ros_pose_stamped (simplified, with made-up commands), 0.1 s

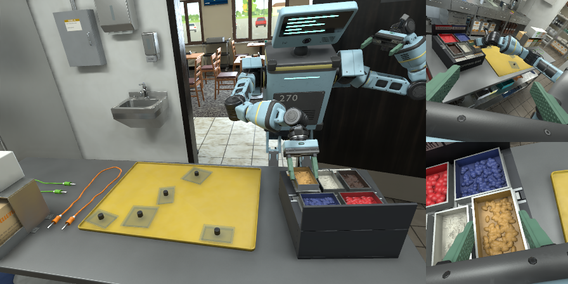R 726 -96 157, 71 4 -71, 5 -100 -1, 66. L 236 286 481, 61 -73 -30, -72 -67 19, 110. Base. Camera 1447 -290 653, -89 -13 -44, -11 99 -7
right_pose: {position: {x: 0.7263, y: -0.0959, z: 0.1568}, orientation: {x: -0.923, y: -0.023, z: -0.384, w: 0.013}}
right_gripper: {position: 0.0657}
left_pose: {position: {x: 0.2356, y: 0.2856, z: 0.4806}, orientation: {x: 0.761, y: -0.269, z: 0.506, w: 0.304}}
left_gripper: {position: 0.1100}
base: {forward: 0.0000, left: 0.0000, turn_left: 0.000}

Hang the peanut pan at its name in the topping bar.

right_pose: {position: {x: 0.7250, y: -0.0959, z: 0.1388}, orientation: {x: -0.923, y: -0.024, z: -0.384, w: 0.013}}
right_gripper: {position: 0.0557}
left_pose: {position: {x: 0.2350, y: 0.2858, z: 0.4807}, orientation: {x: 0.761, y: -0.269, z: 0.506, w: 0.304}}
base: {forward: -0.0001, left: 0.0000, turn_left: 0.000}
